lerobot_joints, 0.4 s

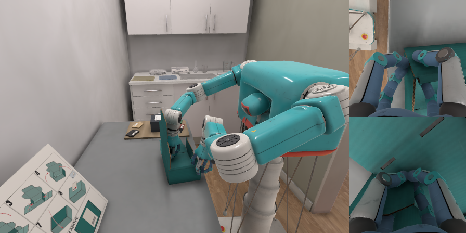R joints 67 18 -70 74 65 -83 -38, 483 -40 819, 6 0 -100, -25 97 -1, 1, tips 0 -7 123, 8 0 122, 0 7 123, -7 0 123. L joints 69 35 -84 118 -122 88 154, 359 108 842, 20 9 -98, 55 82 18, 14, tips 0 18 120, 7 0 116, 0 -9 117, -20 0 121. Torso joints 463. Base. Camera 476 745 1374, -2 -92 -40, -100 2 -1
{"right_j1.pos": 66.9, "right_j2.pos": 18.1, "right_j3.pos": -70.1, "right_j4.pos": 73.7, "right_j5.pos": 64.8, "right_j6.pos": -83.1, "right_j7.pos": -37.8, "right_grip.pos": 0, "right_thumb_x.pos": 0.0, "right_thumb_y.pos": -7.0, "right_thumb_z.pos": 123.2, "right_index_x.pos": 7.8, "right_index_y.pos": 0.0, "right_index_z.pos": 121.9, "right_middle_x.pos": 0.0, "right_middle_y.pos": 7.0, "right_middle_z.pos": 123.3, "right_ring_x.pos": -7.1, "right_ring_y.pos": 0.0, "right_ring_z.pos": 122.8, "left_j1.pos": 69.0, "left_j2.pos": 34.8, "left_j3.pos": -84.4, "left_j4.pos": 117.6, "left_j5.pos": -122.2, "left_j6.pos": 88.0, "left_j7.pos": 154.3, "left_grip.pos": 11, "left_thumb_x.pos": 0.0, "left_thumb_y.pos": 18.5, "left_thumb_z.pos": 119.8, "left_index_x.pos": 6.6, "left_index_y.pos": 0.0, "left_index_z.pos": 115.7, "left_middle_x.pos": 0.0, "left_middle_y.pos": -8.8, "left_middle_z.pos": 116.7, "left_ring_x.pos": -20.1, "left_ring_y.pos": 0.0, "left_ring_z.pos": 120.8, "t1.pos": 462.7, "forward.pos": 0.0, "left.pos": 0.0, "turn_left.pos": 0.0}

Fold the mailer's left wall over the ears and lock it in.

{"right_j1.pos": 66.6, "right_j2.pos": 17.8, "right_j3.pos": -70.2, "right_j4.pos": 72.9, "right_j5.pos": 65.2, "right_j6.pos": -82.8, "right_j7.pos": -38.5, "right_grip.pos": 0, "right_thumb_x.pos": -2.0, "right_thumb_y.pos": 6.2, "right_thumb_z.pos": 115.4, "right_index_x.pos": -12.3, "right_index_y.pos": 2.0, "right_index_z.pos": 107.1, "right_middle_x.pos": -4.0, "right_middle_y.pos": -22.0, "right_middle_z.pos": 98.3, "right_ring_x.pos": 12.9, "right_ring_y.pos": 2.0, "right_ring_z.pos": 110.8, "left_j1.pos": 69.0, "left_j2.pos": 34.8, "left_j3.pos": -84.3, "left_j4.pos": 117.4, "left_j5.pos": -122.1, "left_j6.pos": 88.1, "left_j7.pos": 154.4, "left_grip.pos": 0, "left_thumb_x.pos": 0.0, "left_thumb_y.pos": 3.0, "left_thumb_z.pos": 110.8, "left_index_x.pos": -6.9, "left_index_y.pos": 0.0, "left_index_z.pos": 105.8, "left_middle_x.pos": 0.0, "left_middle_y.pos": 7.2, "left_middle_z.pos": 105.3, "left_ring_x.pos": 5.8, "left_ring_y.pos": 0.0, "left_ring_z.pos": 104.3, "t1.pos": 462.5, "forward.pos": 0.0, "left.pos": 0.0, "turn_left.pos": 0.0}
